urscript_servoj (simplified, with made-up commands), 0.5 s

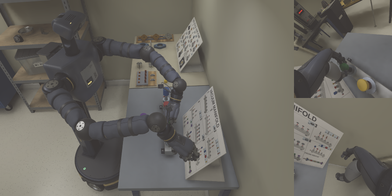R joints 89 32 -64 49 65 -72 13, 756 -310 263, 0 0 -100, 100 3 0, 58, tips 15 11 124, 24 83 125, 6 84 125, -10 40 66, -21 39 60. L joints 91 3 -100 45 134 -64 -68, 616 -73 139, 1 -4 -100, 15 99 -4, 21, tips 15 -28 124, 24 -63 125, 6 -65 125, -10 -43 56, -22 -42 51. Torso joints 713. Base. Camera 833 -791 1062, -30 65 -69, 93 35 -7
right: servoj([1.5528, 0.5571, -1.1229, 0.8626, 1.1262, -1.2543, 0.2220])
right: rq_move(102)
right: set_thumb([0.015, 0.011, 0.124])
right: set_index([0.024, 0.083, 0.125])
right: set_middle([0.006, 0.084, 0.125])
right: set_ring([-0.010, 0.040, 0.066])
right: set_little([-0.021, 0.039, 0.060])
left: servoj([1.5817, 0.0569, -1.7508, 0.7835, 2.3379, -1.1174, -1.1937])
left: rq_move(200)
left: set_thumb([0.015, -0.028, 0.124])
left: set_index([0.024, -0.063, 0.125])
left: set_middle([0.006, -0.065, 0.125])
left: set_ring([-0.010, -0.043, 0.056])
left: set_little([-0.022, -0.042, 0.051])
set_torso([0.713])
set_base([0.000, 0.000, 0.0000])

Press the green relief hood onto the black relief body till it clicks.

right: servoj([1.5542, 0.5480, -1.1230, 0.8421, 1.1278, -1.2500, 0.2115])
right: rq_move(101)
right: set_index([0.024, 0.084, 0.125])
right: set_ring([-0.010, 0.040, 0.065])
left: servoj([1.5482, 0.0424, -1.7453, 0.7512, 2.3256, -1.1138, -1.2169])
left: rq_move(240)
left: set_thumb([0.018, -0.054, 0.114])
left: set_index([0.021, -0.049, 0.121])
left: set_middle([0.006, -0.052, 0.120])
left: set_ring([-0.010, -0.044, 0.055])
set_base([0.000, 0.000, 0.0002])
